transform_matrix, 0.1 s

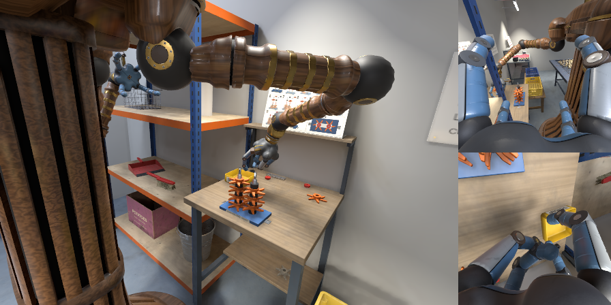R 635 -137 126, 3 40 -92, 77 58 27, 5, tips 0 23 146, 47 0 179, 0 47 179, 27 1 109. L 300 303 550, -6 -100 4, -74 7 67, 195, tips 0 110 179, 110 0 179, 0 -110 179, -110 0 179. Base. Camera -200 -653 495, 74 61 -28, 65 -76 4
right matrix: -0.642 0.767 0.028 0.635 0.711 0.581 0.396 -0.137 0.287 0.274 -0.918 0.126; gripper: 0.005; thumb: 0.000 0.023 0.146; index: 0.047 0.000 0.179; middle: 0.000 0.047 0.179; ring: 0.027 0.001 0.109
left matrix: 0.675 -0.736 -0.055 0.300 -0.005 0.071 -0.997 0.303 0.738 0.674 0.044 0.550; gripper: 0.195; thumb: 0.000 0.110 0.179; index: 0.110 0.000 0.179; middle: 0.000 -0.110 0.179; ring: -0.110 0.000 0.179
base: 0.000 0.000 0.000

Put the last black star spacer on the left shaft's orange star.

right matrix: -0.458 0.881 0.119 0.660 0.851 0.395 0.345 -0.116 0.257 0.259 -0.931 0.116; gripper: 0.003; thumb: 0.000 0.025 0.142; middle: -0.001 0.047 0.179; ring: 0.026 0.000 0.113
left matrix: 0.675 -0.736 -0.055 0.300 -0.005 0.071 -0.997 0.304 0.738 0.673 0.044 0.550
